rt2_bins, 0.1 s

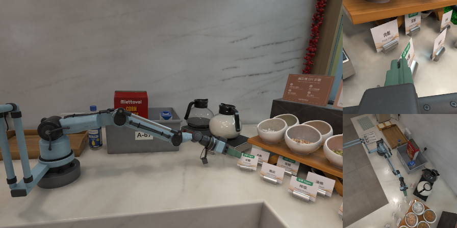R 771 -7 962, 91 -18 -37, -7 -95 30, 3. Camera 324 -747 1362, 17 95 -26, 99 -16 3

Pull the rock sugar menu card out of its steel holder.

0 124 128 128 127 127 117 254
